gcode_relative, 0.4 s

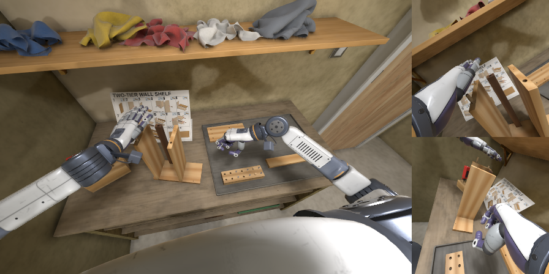R 419 -176 215, -10 34 -93, 57 79 23, 10, tips 18 30 106, 18 65 107, 6 44 74, -10 40 66, -21 39 59. L 504 116 311, 41 -29 -87, -86 19 -47, 29, tips 56 -104 74, 27 -144 97, 4 -153 102, -18 -145 97, -40 -123 85. Base. Head -14 52. Camera 123 -18 736, 60 -15 -79, -24 -97 0

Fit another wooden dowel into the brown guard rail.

T1 G91 G1 X-22.4 Y-62.5 Z-56.5 A-7.0 B-2.8 C-4.9 S9.7
T2 G91 G1 X-1.0 Y-0.8 Z-1.9 A-0.1 B-0.2 C0.3 S29.4
